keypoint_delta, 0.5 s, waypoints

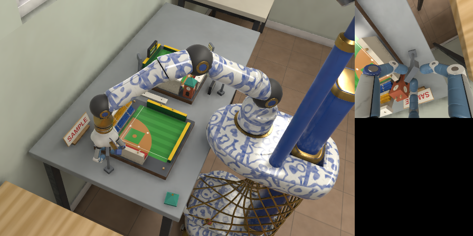R -144 999 692, 1 100 0, -99 1 -13, 28, tips 0 -22 132, 19 11 133, -19 11 132. Base. Camera 1934, 9 74 66, 99 -12 0

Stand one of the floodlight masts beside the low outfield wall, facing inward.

R500512500505500501496500500t500499500i500500500m500500500 B500500500
